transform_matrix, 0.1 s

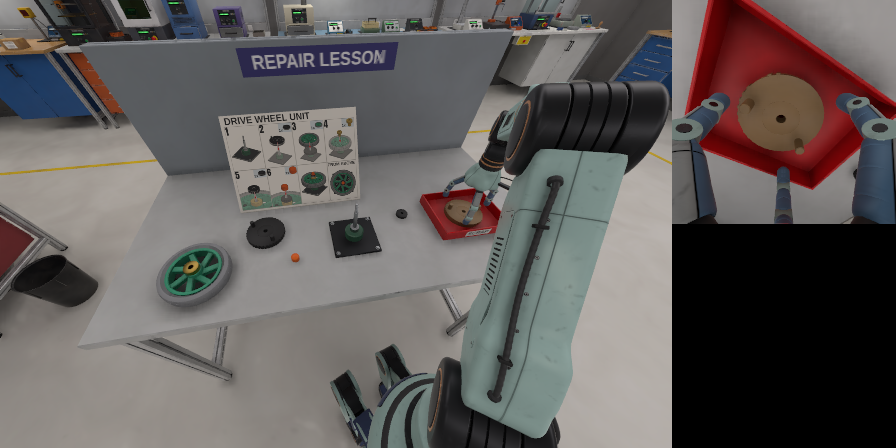R 328 -441 50, 0 0 -100, 30 95 0, 130, tips 0 -74 147, 63 36 147, -63 35 147. Base. Camera 51 174 556, 59 -30 -75, -45 -89 0
matrix: -0.954 0.301 -0.003 0.328 0.301 0.954 -0.004 -0.441 0.001 -0.005 -1.000 0.050; gripper: 0.130; thumb: 0.000 -0.074 0.147; index: 0.063 0.036 0.147; middle: -0.063 0.035 0.147
base: 0.000 0.000 0.000

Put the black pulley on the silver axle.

matrix: -0.953 0.301 0.036 0.336 0.300 0.953 -0.039 -0.419 -0.046 -0.026 -0.999 0.096; gripper: 0.129; index: 0.064 0.037 0.147; middle: -0.063 0.036 0.147
